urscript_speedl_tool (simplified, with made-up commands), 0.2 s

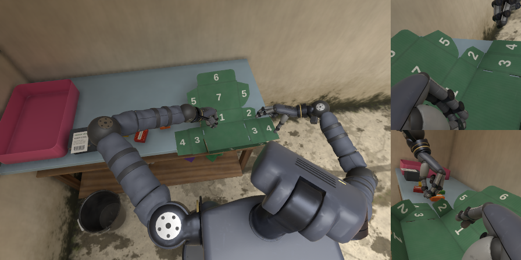R 318 834 545, -57 79 -21, -76 -41 51, 96, tips 15 -10 124, 23 105 124, 6 101 126, -10 40 66, -22 39 60. L 67 844 543, 25 96 -12, -53 3 -85, 0, tips 15 -41 124, 24 -50 125, 6 -50 125, -10 -41 60, -22 -40 54. Base. Camera 972, -2 85 52, 100 2 0

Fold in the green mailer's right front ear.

right: speedl(in_tool([0.000, 0.000, 0.000, 0.00, 0.00, 0.00]), a=5)
right: rq_move(0)
right: set_thumb([0.000, 0.000, 0.000])
right: set_index([0.000, 0.000, 0.000])
right: set_middle([0.000, 0.000, 0.000])
right: set_ring([0.000, 0.000, 0.000])
right: set_little([0.000, 0.000, 0.000])
left: speedl(in_tool([0.000, 0.000, 0.000, 0.00, 0.00, 0.00]), a=5)
left: rq_move(255)
left: set_thumb([-0.001, 0.001, 0.006])
left: set_index([0.000, 0.000, 0.000])
left: set_middle([0.000, 0.000, 0.000])
left: set_ring([0.000, 0.000, 0.000])
left: set_little([0.000, 0.000, 0.000])
set_base([0.000, 0.000, 0.00])
